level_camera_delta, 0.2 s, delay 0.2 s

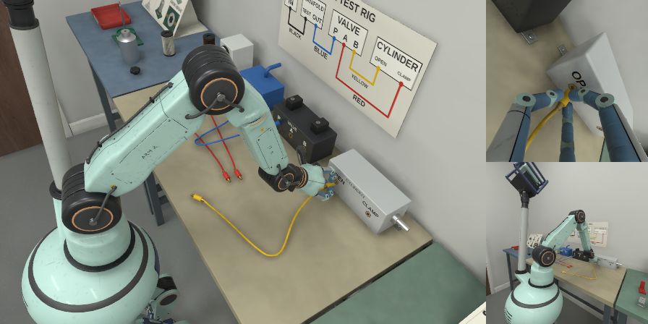R 280 871 734, 70 60 39, 68 -40 -62, 13, tips 0 -14 145, 10 5 144, -14 9 147. Base. Camera 924, 2 73 68, 100 -2 0

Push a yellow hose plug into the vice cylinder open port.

R505499503500500500488t500504498i499500500m503494498 B500500500
